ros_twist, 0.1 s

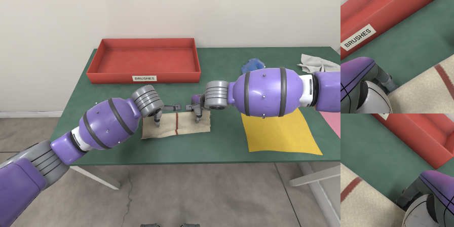R 489 -109 26, -15 -2 -99, 98 14 -16, 22, tips 15 25 125, 21 62 126, 4 62 125, -13 58 122. L 467 53 29, -16 -3 -99, -98 -13 16, 22, tips 15 -26 124, 21 -63 125, 4 -63 125, -13 -63 122. Base. Head 0 55. Camera 139 0 548, 57 0 -82, 0 -100 0

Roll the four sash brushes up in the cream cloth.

right_twist: {linear: {x: 0.000, y: 0.000, z: 0.000}, angular: {x: 0.00, y: 0.00, z: 0.00}}
right_gripper: {position: 0.007}
right_thumb: {thumb_x: 0.000, thumb_y: 0.000, thumb_z: 0.000}
right_index: {index_x: 0.000, index_y: 0.000, index_z: 0.000}
right_middle: {middle_x: -0.002, middle_y: 0.007, middle_z: 0.010}
right_ring: {ring_x: 0.005, ring_y: -0.009, ring_z: 0.001}
left_twist: {linear: {x: 0.000, y: 0.000, z: 0.000}, angular: {x: 0.00, y: 0.00, z: 0.00}}
left_gripper: {position: 0.007}
left_thumb: {thumb_x: 0.000, thumb_y: 0.000, thumb_z: 0.000}
left_index: {index_x: 0.000, index_y: 0.000, index_z: 0.000}
left_middle: {middle_x: 0.000, middle_y: 0.000, middle_z: 0.000}
left_ring: {ring_x: 0.000, ring_y: 0.000, ring_z: 0.000}
cmd_vel: {linear: {x: 0.000, y: 0.000}, angular: {z: 0.00}}
head: {pan: 0.00, tilt: 0.00}
